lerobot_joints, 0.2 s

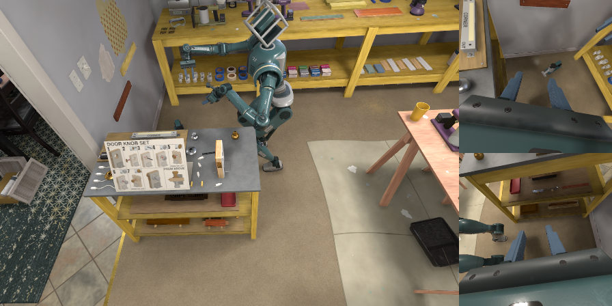R joints 70 20 -45 58 -85 91 -64, 589 -72 129, -7 70 -71, 99 10 1, 39. L joints 32 71 -22 133 -116 64 27, 460 241 159, 69 -33 -64, -43 -90 0, 50. Torso joints 321. Base. Camera 284 1580 1258, 2 -62 -78, -100 4 -6
{"right_j1.pos": 70.4, "right_j2.pos": 19.8, "right_j3.pos": -45.4, "right_j4.pos": 57.7, "right_j5.pos": -85.4, "right_j6.pos": 91.0, "right_j7.pos": -64.3, "right_grip.pos": 36, "left_j1.pos": 32.4, "left_j2.pos": 70.9, "left_j3.pos": -22.3, "left_j4.pos": 133.2, "left_j5.pos": -116.0, "left_j6.pos": 63.9, "left_j7.pos": 27.5, "left_grip.pos": 45, "t1.pos": 321.1, "forward.pos": 0.0, "left.pos": 0.0, "turn_left.pos": 0.0}

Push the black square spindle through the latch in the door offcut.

{"right_j1.pos": 70.4, "right_j2.pos": 19.8, "right_j3.pos": -45.3, "right_j4.pos": 57.9, "right_j5.pos": -85.4, "right_j6.pos": 90.9, "right_j7.pos": -64.2, "right_grip.pos": 36, "left_j1.pos": 32.4, "left_j2.pos": 71.0, "left_j3.pos": -22.3, "left_j4.pos": 133.2, "left_j5.pos": -116.0, "left_j6.pos": 63.8, "left_j7.pos": 27.5, "left_grip.pos": 45, "t1.pos": 321.0, "forward.pos": 55.6, "left.pos": -19.8, "turn_left.pos": 5.1}
